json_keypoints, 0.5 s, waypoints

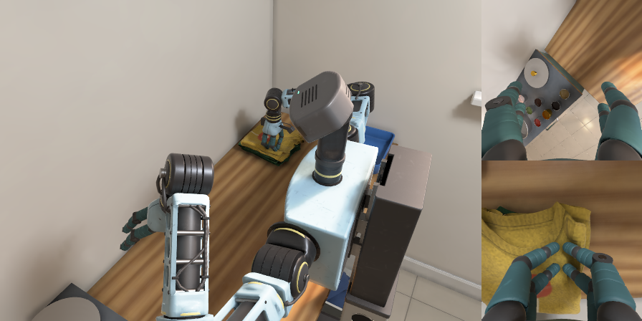R 383 -471 66, 1 -1 -100, 12 99 -1, 4, tips 18 -11 132, 19 9 131, -19 9 130, -19 -11 131. L 298 311 401, 42 3 -91, -75 -56 -37, 112, tips 19 66 131, 19 -66 131, -19 -66 131, -19 67 131. Base. Camera -82 653 987, 37 -68 -63, -89 -45 -4
{"right": {"points": [381.1, -469.7, 185.6, 381.5, -482.3, 65.7, 384.2, -458.9, 65.5], "thumb": [18.5, -10.6, 131.6], "index": [18.6, 9.2, 130.7], "middle": [-18.6, 8.9, 130.3], "ring": [-18.6, -10.6, 131.2]}, "left": {"points": [247.5, 307.1, 510.0, 249.1, 274.0, 377.2, 347.3, 347.4, 425.4], "thumb": [19.1, 65.5, 130.9], "index": [18.6, -65.8, 131.1], "middle": [-18.6, -66.2, 130.9], "ring": [-18.6, 66.6, 131.3]}, "base": [0.0, 0.0, 0.000]}

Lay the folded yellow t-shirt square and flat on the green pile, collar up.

{"right": {"points": [381.7, -465.0, 184.9, 382.0, -478.3, 65.0, 384.9, -453.2, 64.8], "thumb": [19.3, -9.8, 131.7], "index": [18.6, 11.0, 131.6], "middle": [-18.6, 11.6, 132.1], "ring": [-18.6, -9.7, 131.4]}, "left": {"points": [247.7, 307.6, 509.9, 249.4, 274.2, 377.1, 347.5, 347.7, 425.2], "thumb": [19.0, 65.7, 130.9], "index": [18.6, -66.0, 131.4], "middle": [-18.6, -65.6, 131.2], "ring": [-18.6, 66.5, 131.4]}}
